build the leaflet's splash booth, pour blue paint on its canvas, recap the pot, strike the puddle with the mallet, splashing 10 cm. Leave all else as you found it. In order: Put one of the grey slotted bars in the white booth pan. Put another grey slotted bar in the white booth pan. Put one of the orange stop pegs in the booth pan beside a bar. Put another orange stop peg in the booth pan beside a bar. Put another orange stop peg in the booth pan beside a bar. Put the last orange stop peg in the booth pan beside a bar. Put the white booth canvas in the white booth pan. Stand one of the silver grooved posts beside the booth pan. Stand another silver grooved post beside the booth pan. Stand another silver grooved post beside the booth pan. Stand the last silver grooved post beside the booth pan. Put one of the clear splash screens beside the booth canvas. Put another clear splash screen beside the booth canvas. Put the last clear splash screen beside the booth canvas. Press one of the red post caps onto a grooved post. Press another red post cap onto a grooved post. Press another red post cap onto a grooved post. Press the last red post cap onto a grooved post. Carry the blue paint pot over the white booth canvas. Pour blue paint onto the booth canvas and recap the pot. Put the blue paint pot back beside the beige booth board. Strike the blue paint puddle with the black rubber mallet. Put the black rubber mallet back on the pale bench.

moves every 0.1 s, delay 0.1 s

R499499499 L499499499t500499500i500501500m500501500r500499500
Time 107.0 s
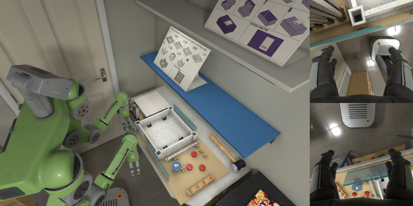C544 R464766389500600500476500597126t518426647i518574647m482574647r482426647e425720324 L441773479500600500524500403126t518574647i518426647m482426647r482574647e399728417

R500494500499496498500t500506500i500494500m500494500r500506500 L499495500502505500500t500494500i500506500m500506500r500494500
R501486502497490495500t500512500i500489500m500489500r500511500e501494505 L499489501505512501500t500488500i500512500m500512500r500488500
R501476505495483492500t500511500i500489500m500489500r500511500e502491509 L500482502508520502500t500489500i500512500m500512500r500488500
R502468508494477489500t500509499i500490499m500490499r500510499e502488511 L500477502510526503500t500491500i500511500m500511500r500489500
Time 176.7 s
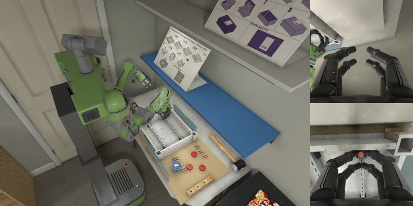C544 R518794510500600500586500550013t518485646i518514646m482506644r482493644e478720444 L486751565564576507490500599024t518520647i518480646m482480647r482520646e411739503

R499503499
R499501498
hold
hold
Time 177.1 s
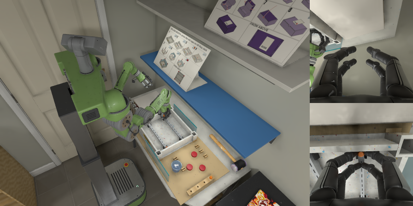C544 R518795510500600500586500550013t518485646i518514646m482506644r482493644e478720444 L486751565564576507490500599024t518520647i518480646m482480647r482520646e411739503

Rt500506498i500492498m500497499r500503499
Rt500502499i500497499m500499499r500501499
Rt500499500i500501500m500501500r500499500
Rt500498500m500501500r500499500
Rt500498500i500502500m500502500r500498500
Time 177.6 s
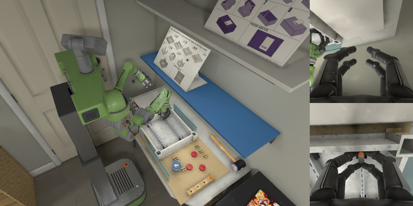C544 R518795510500600500586500550015t518484646i518515646m482507644r482492644e478720444 L486751565564576507490500599024t518520647i518480646m482480647r482520646e411739503

Rt500498500i500502500m500503500r500497500
Rt500496500i500505500m500507501r500493501
Ri500504500m500510502r500491502
Rt500498500m500510502r500492502
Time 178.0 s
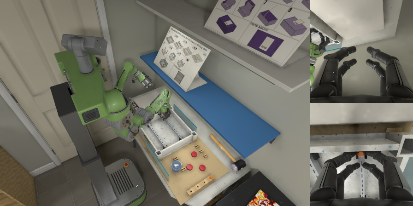C544 R518795510500600500586500550022t518480646i518519646m482511644r482487644e478720444 L486751565564576507490500599024t518520647i518480646m482480647r482520646e411739503

Rr500494502
R500497499i500501500m500505501r500496501
R500486499
R500476498500498500500t500499500i500502500m500503500r500497500
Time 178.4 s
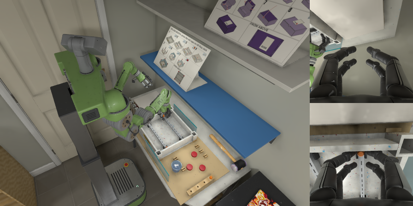C544 R518794510500600500586500550025t518479646i518521647m482520646r482480646e478720444 L486751565564576507490500599024t518520647i518480646m482480647r482520646e411739503

R500478494502489499500m500502500
R500486489503480497500i500501500
R502492481504473496500
R503495474505470496500
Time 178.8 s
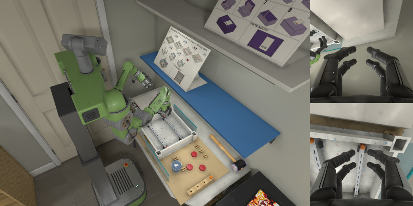C544 R518786507503600504574495567028t518478646i518522647m482522646r482478646e476720440 L486751565564576506490500599024t518520647i518480646m482480647r482520646e411739503

R504497467505469496500
R505497463506468495500
R506498460506467495500
R507498457505468496500
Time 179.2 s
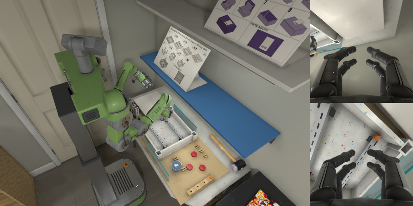C544 R520785494506599515535484592028t518478646i518522647m482522646r482478646e470727425 L486751565564576506490500599024t518520647i518480646m482480647r482520646e411739503

R508498456505468496500
R509498456504467496500
R510497456503467496500e494509481 Le500499500
R512496456501467496500
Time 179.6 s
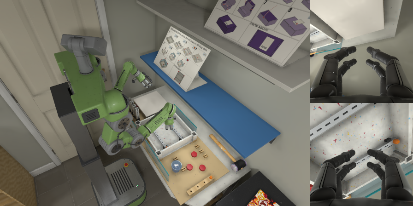C544 R524783475502597524487476596028t518478646i518522647m482522646r482478646e465732412 L486751565564576506490500599024t518520647i518480646m482480647r482520646e411739503

R514497455500467496500
R515497456499468497500
R515496458498469497500
R516496460497471497500
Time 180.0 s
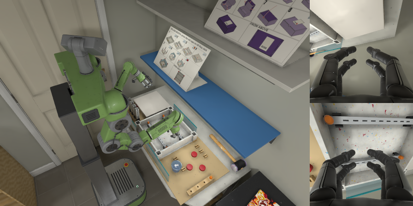C544 R530782457496597525443477579028t518478646i518522647m482522646r482478646e465734406 L486751565564576507490500599024t518520647i518480646m482480647r482520646e411739503

R517497461496472497500
R520497460496472497500
R523498457495471496500
R526499455495472495500
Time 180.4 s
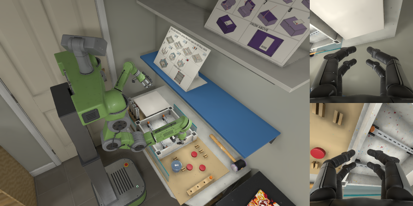C544 R538781440491598518415483549028t518478646i518522647m482522646r482478646e470733405 L486751565564576507490500599024t518520647i518480646m482480647r482520646e411739503

R528501454495473495500
R530502455495474495500
R532503457495477495500
R534504458496479495500
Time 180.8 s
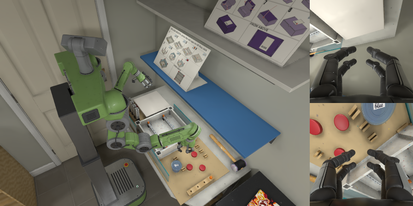C544 R550782420492599509401491513028t518478646i518522647m482522646r482478646e479733404 L486751565564576507490500599024t518520647i518480646m482480647r482520646e411739503

R535505460496482495500
R537507461496486495500
R538508463497489496500
R539509464498492497500
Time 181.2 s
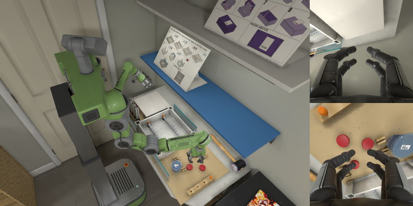C544 R566785403496600503401496488028t518478646i518522647m482522646r482478646e490734400 L486751565564576507490500599024t518520647i518480646m482480647r482520646e411739503

R541509465498494497500
R540509466498496497500
R535508472499497497500
R527506480
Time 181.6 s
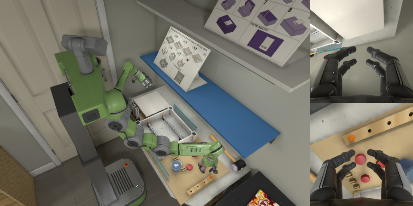C544 R583789388497600501402497479028t518478646i518522647m482522646r482478646e506729395 L486751565564576507490500599024t518520647i518480646m482480647r482520646e411739503

R515502489499500497500
hold
hold
hold
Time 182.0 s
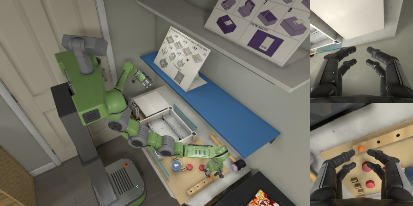C544 R589791384499600501402499479028t518478646i518522647m482522646r482478646e512724392 L486751565564577507490500599024t518520647i518480646m482480647r482520646e411739502

hold
hold
R500500500
R500500500
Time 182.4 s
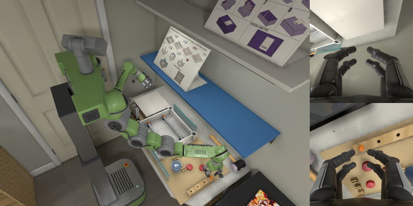C544 R589790384500600500402500479028t518478646i518522647m482522646r482478646e512724392 L486751565564577507490500599024t518520647i518480646m482480647r482520646e411739502

hold
hold
R498506501
R498513501
R498516500
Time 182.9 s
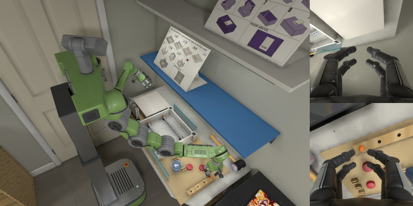C544 R589792384500600500402500479028t518478646i518522647m482522646r482478646e512724392 L486751565564577507490500599024t518520647i518480646m482480647r482520646e411739502

R498514500
R499508500
hold
R498499500
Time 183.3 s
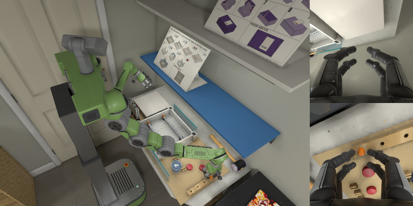C544 R589798384500600500402500479028t518478646i518522647m482522646r482478646e512725392 L486751565564577507490500599024t518520647i518480646m482480647r482520646e411739502

Rt500502500i500497500m500498500r500502500
Rt500508500i500492500m500493500r500508500
R499499500499499500500t500506500i500495500m500495500r500506500
Rt500503499i500494498m500494498r500506498
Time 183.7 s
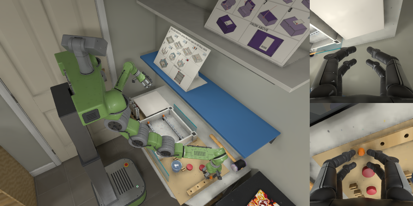C544 R588798384500600500402500479023t518481646i518519647m482520646r482480646e512725392 L486751565564577507490500599024t518520647i518480646m482480647r482520646e411739502

R499499500500500500500t500501500i500498500m500499500r500501500
Rt500499500i500500501m500497500r500503500
Rm500498501r500502501
Rt500499500i500501500m500497501r500503501
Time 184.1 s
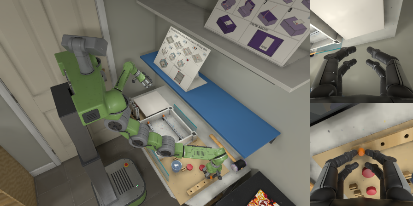C544 R589798384500600500402500478017t518484646i518516647m482516646r482485646e512725392 L486751565564577507490500599024t518520647i518480646m482480647r482520646e411739502

Rm500496500r500503500
Rt500503499i500493497m500497498r500504498
Rt500502500i500497500m500498500r500502500
Rt500504500i500495500
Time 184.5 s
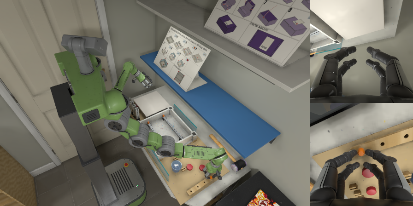C544 R588798384500600500402500478017t518483646i518516646m482512646r482488646e512725392 L486751565564577507490500599024t518520647i518480646m482480647r482520646e411739502

Rt500502499i500497499m500498500r500502500
Rt500505498i500491496m500492497r500507497
Rt500507497i500489495m500490496r500510496
hold
